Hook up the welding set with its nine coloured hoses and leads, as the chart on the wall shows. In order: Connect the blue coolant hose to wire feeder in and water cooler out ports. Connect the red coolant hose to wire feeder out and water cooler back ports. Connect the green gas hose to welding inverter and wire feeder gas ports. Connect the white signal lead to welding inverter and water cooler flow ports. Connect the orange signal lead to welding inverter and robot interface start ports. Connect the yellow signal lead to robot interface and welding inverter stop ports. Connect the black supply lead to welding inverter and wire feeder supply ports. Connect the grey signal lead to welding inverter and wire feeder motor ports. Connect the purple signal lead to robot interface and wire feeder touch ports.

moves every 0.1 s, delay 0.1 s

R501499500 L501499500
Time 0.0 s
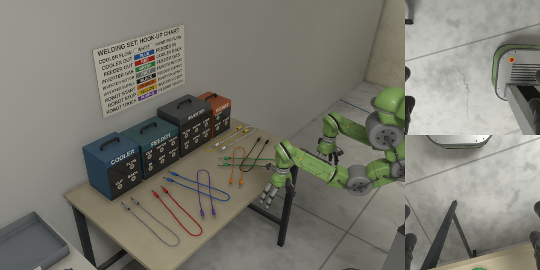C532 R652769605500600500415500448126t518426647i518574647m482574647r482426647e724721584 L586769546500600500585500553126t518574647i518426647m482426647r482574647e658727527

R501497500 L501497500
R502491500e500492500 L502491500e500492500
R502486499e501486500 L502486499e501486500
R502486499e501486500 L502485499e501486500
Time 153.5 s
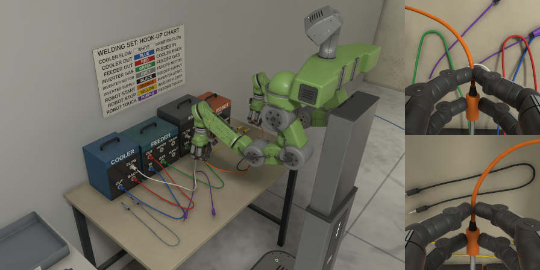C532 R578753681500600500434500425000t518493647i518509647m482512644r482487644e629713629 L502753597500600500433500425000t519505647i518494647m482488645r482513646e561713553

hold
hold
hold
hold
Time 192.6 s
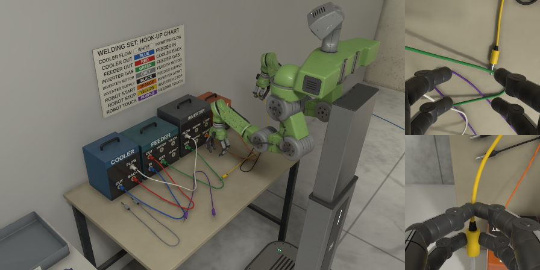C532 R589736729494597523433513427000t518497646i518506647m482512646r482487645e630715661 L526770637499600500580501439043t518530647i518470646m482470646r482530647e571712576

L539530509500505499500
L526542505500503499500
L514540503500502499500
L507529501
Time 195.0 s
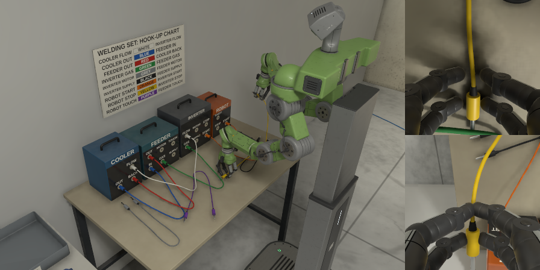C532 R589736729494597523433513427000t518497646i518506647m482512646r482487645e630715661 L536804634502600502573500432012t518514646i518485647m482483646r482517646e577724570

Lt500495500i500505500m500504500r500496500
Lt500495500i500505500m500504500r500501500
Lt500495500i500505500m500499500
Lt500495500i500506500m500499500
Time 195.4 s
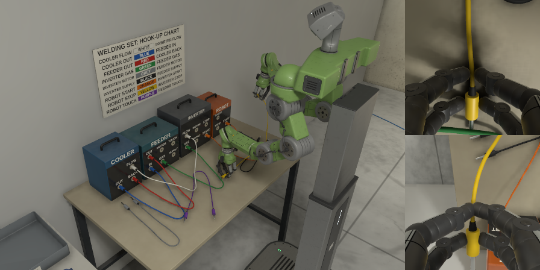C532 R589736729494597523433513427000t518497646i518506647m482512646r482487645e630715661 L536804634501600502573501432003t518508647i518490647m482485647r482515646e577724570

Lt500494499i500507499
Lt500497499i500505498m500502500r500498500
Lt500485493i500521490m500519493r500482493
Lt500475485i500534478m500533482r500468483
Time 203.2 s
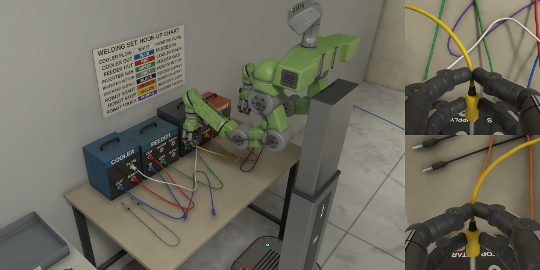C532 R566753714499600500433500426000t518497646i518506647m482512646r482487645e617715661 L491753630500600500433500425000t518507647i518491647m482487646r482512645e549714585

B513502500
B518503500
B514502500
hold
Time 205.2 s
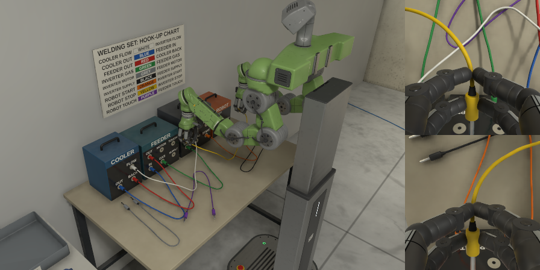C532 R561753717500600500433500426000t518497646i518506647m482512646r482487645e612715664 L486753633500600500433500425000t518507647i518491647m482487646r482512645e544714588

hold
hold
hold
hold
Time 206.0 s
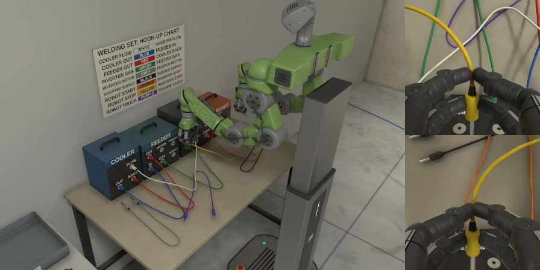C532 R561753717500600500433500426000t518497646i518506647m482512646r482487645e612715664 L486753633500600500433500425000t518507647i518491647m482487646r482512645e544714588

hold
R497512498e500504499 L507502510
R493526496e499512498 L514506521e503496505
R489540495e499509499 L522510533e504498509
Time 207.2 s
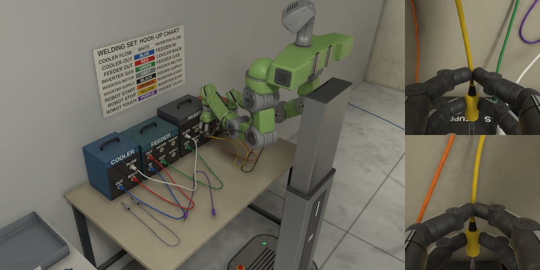C532 R546793716501600500434500425000t518497646i518506647m482512646r482487645e606728666 L512765673500600499433499425000t518507647i518492647m482487646r482512645e546714604

L518506524i500540472
L510502511
L503500502
hold
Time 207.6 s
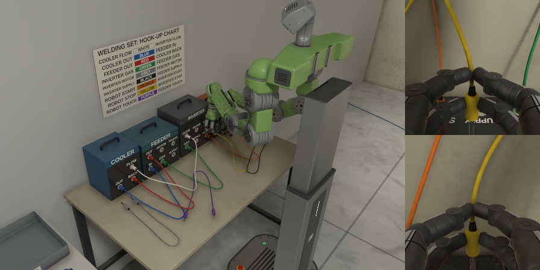C532 R544793718500600500434500425000t518497646i518506647m482512646r482487645e604727668 L519768683500600499433499425000t518507647i518492647m482487646r482512645e547713611

hold
hold
hold
Re498510502 L500499500
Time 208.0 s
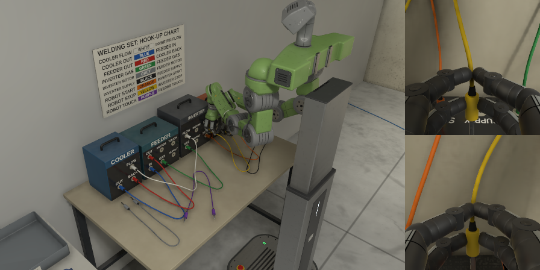C532 R544793718500600500434500425000t518497646i518506647m482512646r482487645e604727668 L518768682500600500433500425000t518507647i518492647m482487646r482512645e547713611

R500499499 L500499500
L500499499
R500499499
hold
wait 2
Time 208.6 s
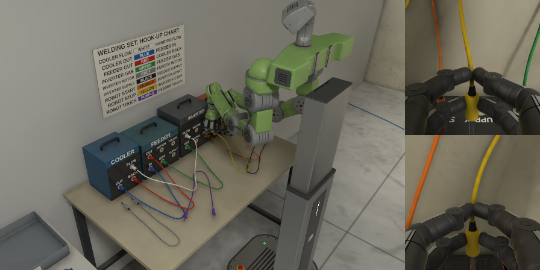C532 R544793718500600500434500425000t518497646i518506647m482512646r482487645e604728668 L518768683500600500433500425000t518507647i518492647m482487646r482512645e547713611

R496499504
R491498508
R489497509
R491497508500501500500
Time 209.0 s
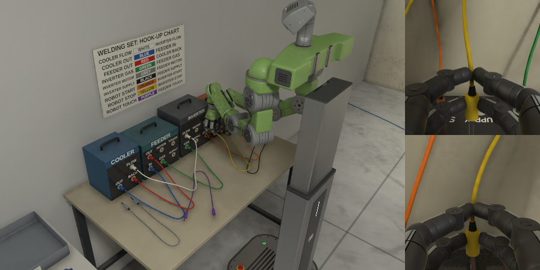C532 R541793720500600500434500425000t518497646i518506647m482512646r482487645e601727670 L518768683500600500433500425000t518507647i518492647m482487646r482512645e547713611

R492495507
R493495506
R493495506
R493496506
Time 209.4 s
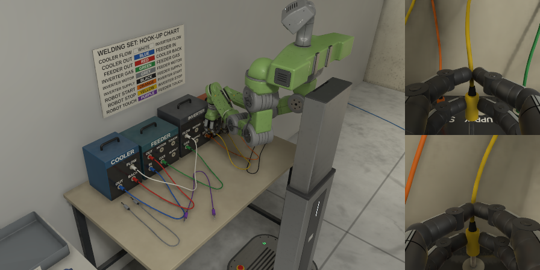C532 R538792724500600500433500425000t518497646i518506647m482512646r482487645e597725674 L518768683500600500433500425000t518507647i518492647m482487646r482512645e547713611

R495496505
hold
hold
hold
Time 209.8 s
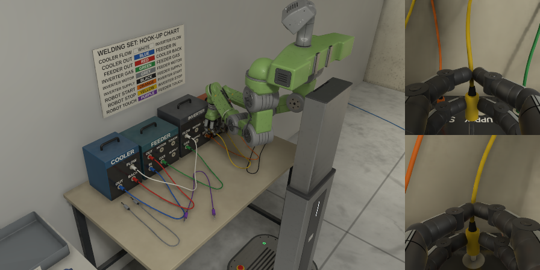C532 R536792725501600499433500425000t518497646i518506647m482512646r482487645e595724676 L518768683500600500433500425000t518507647i518492647m482487646r482512645e547713611

hold
R496497503
R493498505
R491498507
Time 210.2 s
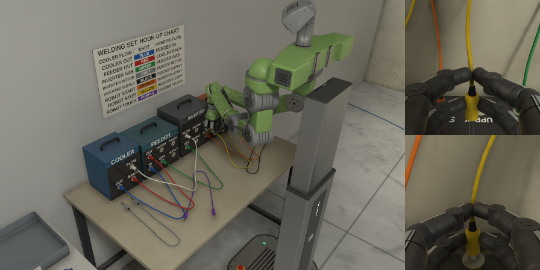C532 R536792725501600499433500426000t519497646i518506647m482512646r482487645e595724676 L518768683500600500433500425000t518507647i518492647m482487646r482512645e547713611

R490498509
R490498509
R490497509
R491498508
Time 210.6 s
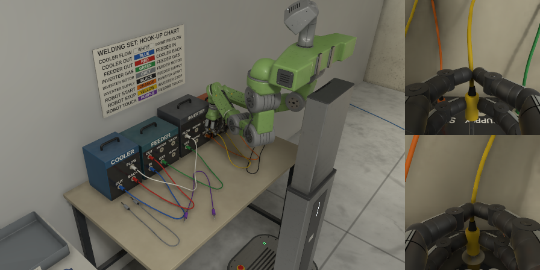C532 R535792726501600499433500426000t519497646i518506647m482512646r482487645e593723678 L519767682500600500433500425000t518507647i518492647m482487646r482512645e547713612

hold
R496498504
hold
R496498504
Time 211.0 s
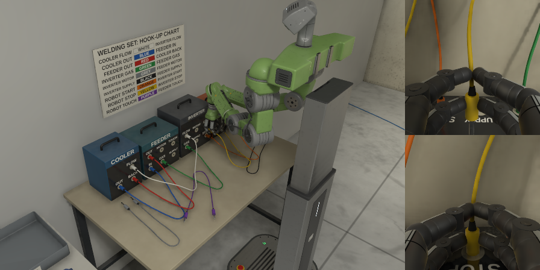C532 R534792727501600499433500426000t519497646i518506647m482512646r482487645e592722678 L519768682500600500433500425000t518507647i518492647m482487646r482512645e547713612

hold
R496498503
R498499501
R501499499i500460470m500462476
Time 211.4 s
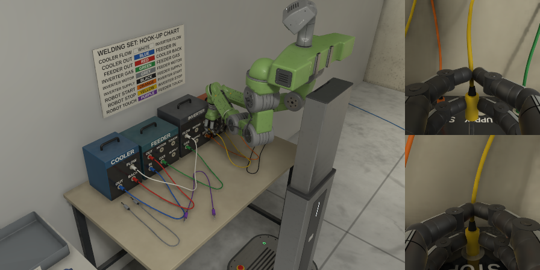C532 R534792727501600499433500426000t519497646i518506647m482512646r482487645e592722678 L518768683500600500433500425000t518507647i518492647m482487646r482512645e547713612

Rt500515489i500473481m500473485r500527485
Rt500492498i500500495m500497497r500503497
Rt500476501i500521499m500515501r500485501
Rt500474502i500525500m500519501r500482501
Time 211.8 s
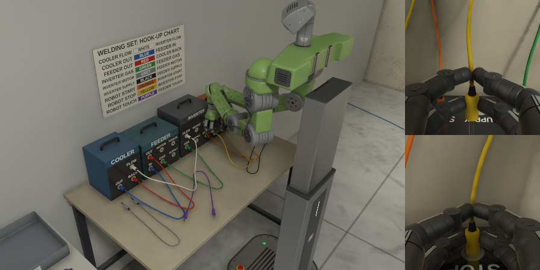C532 R534792727500600500433500425000t519493644i518506645m482513645r482486645e593723677 L518768683500600500433500425000t518507647i518492647m482487646r482512645e547713612

Rt500476502i500528502m500520501r500481501
R501500499t500491501i500512501m500509501r500491501
Rt500499500i500503500m500502500r500498500
hold
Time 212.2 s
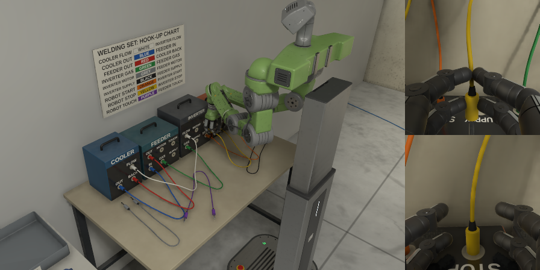C532 R534792727500600500433500425048t519468647i518532646m482532647r482468646e593723677 L518768683500600500433500425000t518506647i518492647m482487646r482512645e547713611

Ri500498500
Rr500501500
hold
R501498498
R506490494e505507497 Le499499501
R512481491 Le499503501
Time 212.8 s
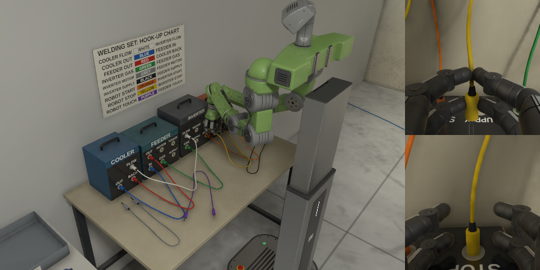C532 R534792727500600500433500425044t519470647i518530646m482530647r482470646e593723677 L518768683500600500433500425000t518506647i518492647m482487646r482512645e547713611

R522475489
R532472489 L502499500
R542474490 L510504506
R550475493 L520508514
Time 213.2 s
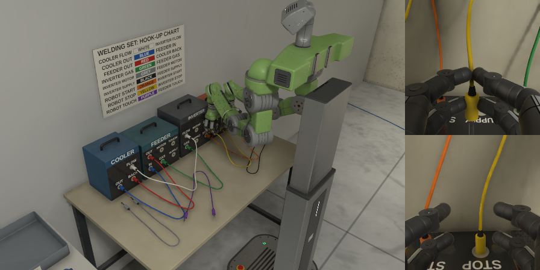C532 R545781723499600501433500425044t519470647i518530646m482530647r482470646e601726672 L519768683500600500433500425000t518506647i518492647m482487646r482512645e547714612

R553475494 L526512522
R550476494 L525514527
R541481495 L511510526
R529487496 L494503520
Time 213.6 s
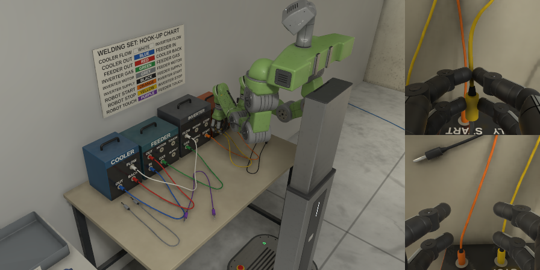C532 R566771720498600501433500426044t519470647i518530646m482530647r482470646e615725663 L529774693500600499433499425000t518506647i518492647m482487646r482512645e549714618

R514493497 L490500510
R504497498
hold
hold
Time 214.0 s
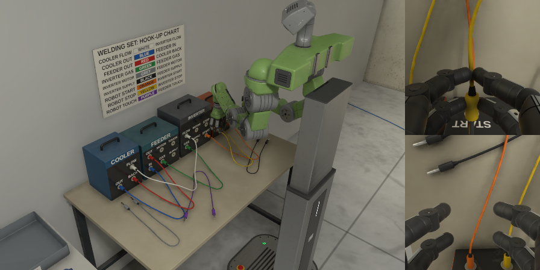C532 R571768719499600500433500425044t519470647i518530646m482530647r482470646e618723660 L526774698500600499433500425000t518506647i518492647m482487646r482512645e548712624

hold
hold
R501500498 L501499499
hold
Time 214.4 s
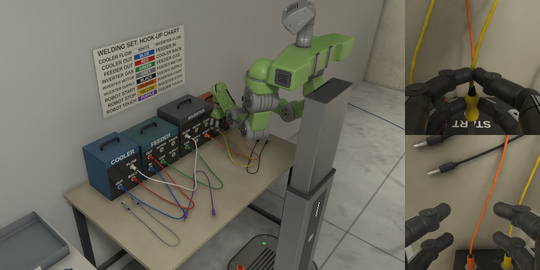C532 R572768719500600500433500425044t519470647i518530646m482530647r482470646e618723660 L526774697500600500433500425000t518506647i518493646m482487646r482512645e548712623

hold
hold
L495498503
L489497508500499501500
L487496510
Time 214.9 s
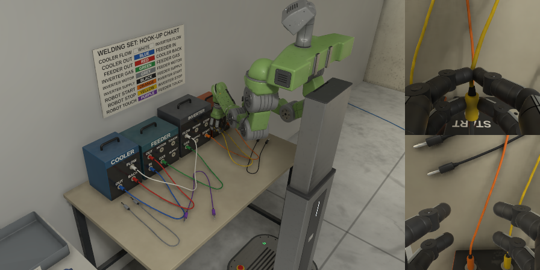C532 R572768719500600500433500425044t519470647i518530646m482530647r482470646e618723660 L526774698500600500433500425000t518506647i518493646m482487646r482512645e547712624

L488497509
L489497507501500500500
L490497506
L490497506
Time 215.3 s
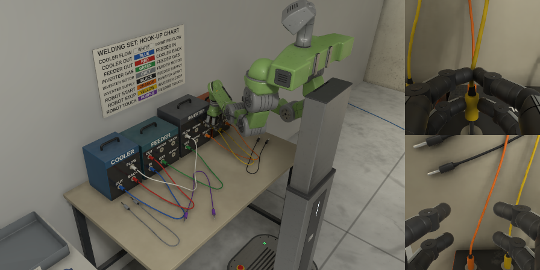C532 R572768719500600500433500425044t519470647i518530646m482530647r482470646e618723660 L520773703500600500434500425000t518506647i518493646m482487646r482512645e544709629

L490497507
L489497508
L488498508
L489497508
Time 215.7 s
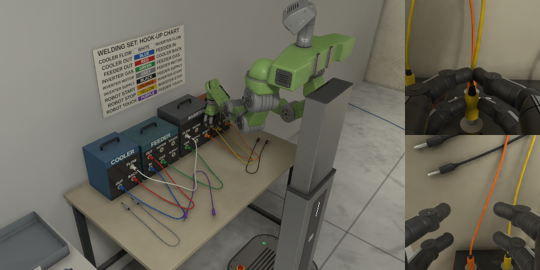C532 R572768719500600500433500426044t519470647i518530646m482530647r482470646e618723660 L517773705500600499434499425000t518506647i518493646m482487646r482512645e542706633

L492498505
L494498503
hold
hold
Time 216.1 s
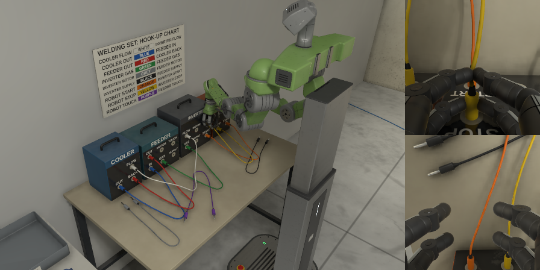C532 R572768719500600500433500425044t519470647i518530646m482530647r482470646e618723660 L515773707500600499434500425000t518506647i518493646m482487646r482512645e541705635

L498498501
L500498499t500472482i500538473m500537477r500464478
Lt500483489i500526483m500526485r500475486
Lt500505497i500500496m500503497r500498497
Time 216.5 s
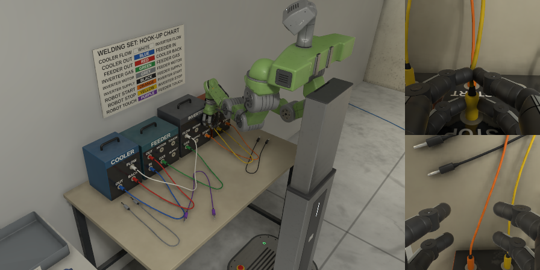C532 R572768719500600500433500425044t519470647i518530646m482530647r482470646e618723660 L516773707500600500434500425000t518506647i518493646m482487646r482512645e541705634

Lt500522500i500480500m500485501r500515501
Lt500523500i500475501m500482501r500518501
Lt500521501i500473502m500480501r500519502
Lt500507500i500488501m500491500r500509501
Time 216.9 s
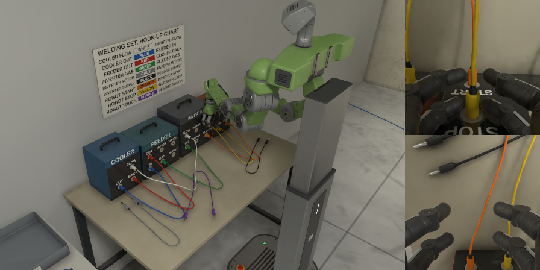C532 R572768719500600500433500425044t519470647i518530646m482530647r482470646e618723660 L515772707500600500434500425026t518523646i518481646m482478646r482522646e541705634

Li500497500m500498500r500502500
Li500502500
Lt500499500
hold
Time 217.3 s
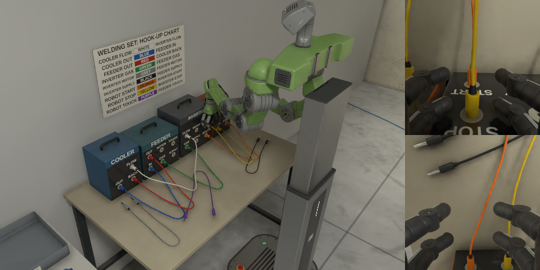C532 R572768719500600500433500425044t519470647i518530646m482530647r482470646e618723660 L515773707499600500434500425046t518531646i518469646m482469646r482530646e541705634

hold
R500498499 L501498497
R497493500500505500500 L505491493
R495489501500513500500 L511482489
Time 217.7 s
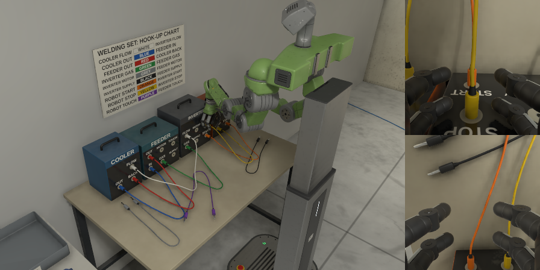C532 R572768719500600500433500426044t519470647i518530646m482530647r482470646e618723660 L516772706500600500434500425044t518530646i518470646m482470646r482530646e541706633

R494490501500523500500 L518480481
R495495500500532500500 L523483473500502500500
R496498500500537500500 L523490470499514500500
R496499499500538500500 L519496471499527499500
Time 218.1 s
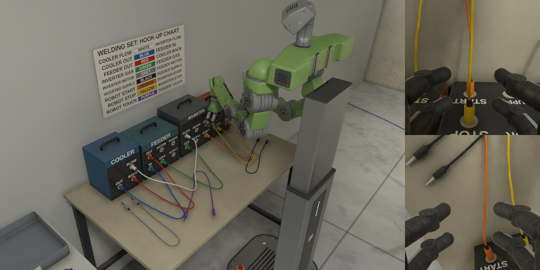C532 R569765720500600500410500457044t519470647i518530646m482530647r482470646e616723662 L523765698499600501431500427044t518530646i518470646m482470646r482530646e546708625

R496500500500538500500 L509500480499536499500
R496501501500538500500e497502503 L501502489499541500500
R496501501500537500500 L497502494499543500500
R497501500500535500500 L496501494499543500500
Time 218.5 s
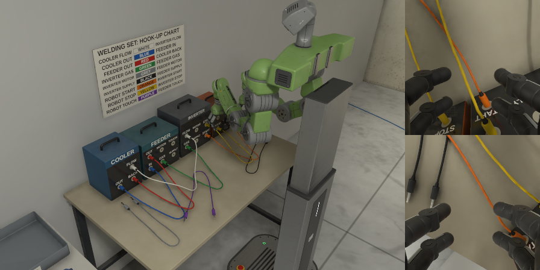C532 R567765721500600500401500513044t519470647i518530646m482530647r482470646e615725664 L526765691499600501403500474044t518530646i518470646m482470646r482530646e549712617

R498500500500527500500e498499501 L496501494499542500500e498510500
R499499499500519500500 L497501494499540500500
R500499498500510500500 L498500494500532500500
L499500495500522500500
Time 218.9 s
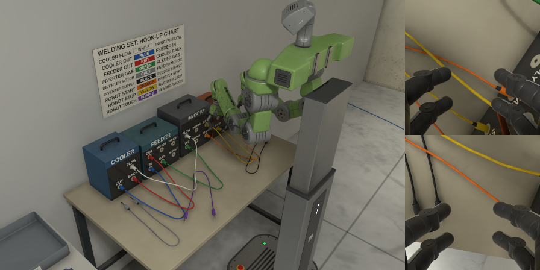C532 R566766721500600499412501548044t519470647i518530646m482530647r482470646e614725665 L525765689500600500406500534044t518530646i518470646m482470646r482530646e548716617

L499500497500512500500
hold
hold
hold
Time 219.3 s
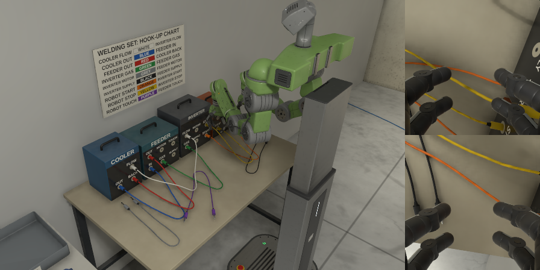C532 R566766721500600499412501548044t519470647i518530646m482530647r482470646e614725665 L524766688500600500412500548044t518530646i518470646m482470646r482530646e548717616

B499500500
B493499500
B481499500
B467498500
R505497496501500501500 B455497500
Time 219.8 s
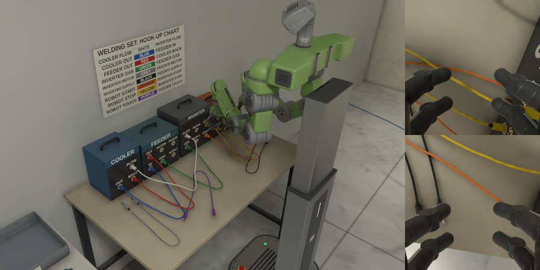C532 R568766720501600499412501548044t519470647i518530646m482530647r482470646e617725662 L526766687500600500412501548044t518530646i518470646m482470646r482530646e551717614

B446495500
B441495499
B438495499
B439496500
